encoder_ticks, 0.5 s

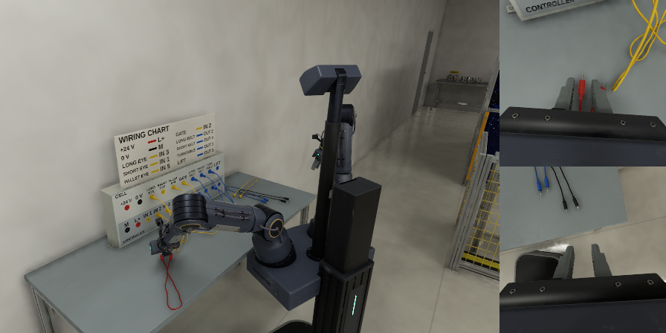R joints -52 18 -96 107 -152 -51 111, 405 -407 255, 37 8 -93, 20 -98 0, 26. L joints 98 43 54 114 6 3 -85, 409 475 57, 71 -8 -70, -12 -99 0, 26. Torso joints 530. Base. Camera -727 824 890, 76 -53 -37, -57 -82 2
1459,2255,953,3263,315,1470,3308,26,3163,2543,2661,3345,2119,2083,1082,26,530,0,0,2048

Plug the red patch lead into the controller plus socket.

1460,2254,953,3263,315,1470,3308,26,3125,2610,2615,3315,2090,2054,1065,26,530,0,0,2048
